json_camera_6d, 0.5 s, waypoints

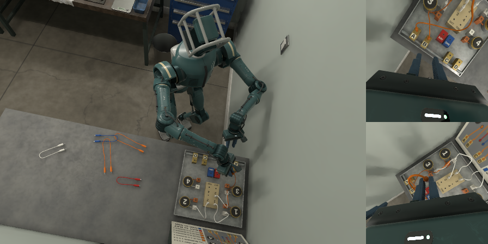R 255 271 1186, 39 62 68, -51 76 -41, 11. L 280 140 1316, -2 74 67, -97 15 -20, 29. Base. Camera 2203, 12 -41 -91
{"right": {"position": [0.255, 0.271, 1.186], "rotation": [0.770, 0.187, -0.610, -0.506, 0.761, -0.406], "gripper": 0.011}, "left": {"position": [0.280, 0.140, 1.316], "rotation": [0.250, 0.656, -0.712, -0.968, 0.154, -0.199], "gripper": 0.029}, "base": [0.000, 0.000, 0.000]}

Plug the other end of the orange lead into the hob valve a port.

{"right": {"position": [0.328, 0.303, 1.228], "rotation": [0.743, 0.217, -0.633, -0.556, 0.726, -0.404], "gripper": 0.000}, "left": {"position": [0.193, 0.077, 1.304], "rotation": [0.250, 0.677, -0.692, -0.968, 0.155, -0.198], "gripper": 0.030}, "base": [0.000, 0.000, 0.000]}
